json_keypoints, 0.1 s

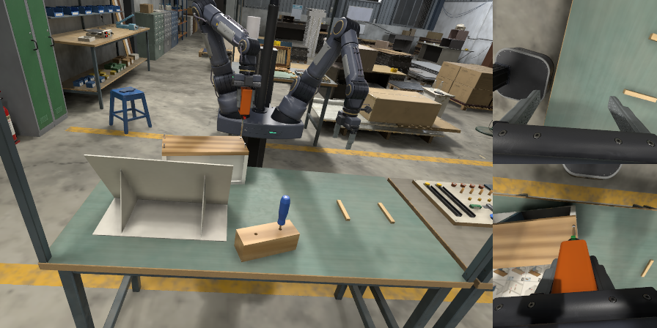R 387 -112 316, 21 3 -98, -18 98 -1, 42. L 407 329 202, 0 0 -100, 98 19 0, 104. Base. Camera 1527 -183 682, -87 8 -49, 3 99 11
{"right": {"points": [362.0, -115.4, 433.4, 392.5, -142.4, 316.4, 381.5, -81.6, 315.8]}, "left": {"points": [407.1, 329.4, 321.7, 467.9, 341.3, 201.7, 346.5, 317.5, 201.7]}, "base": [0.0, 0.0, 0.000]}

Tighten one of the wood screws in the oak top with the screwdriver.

{"right": {"points": [362.5, -116.1, 419.4, 390.9, -137.3, 301.8, 382.2, -86.1, 301.9]}, "left": {"points": [408.0, 329.4, 321.6, 468.5, 341.3, 201.5, 347.1, 317.5, 201.7]}}
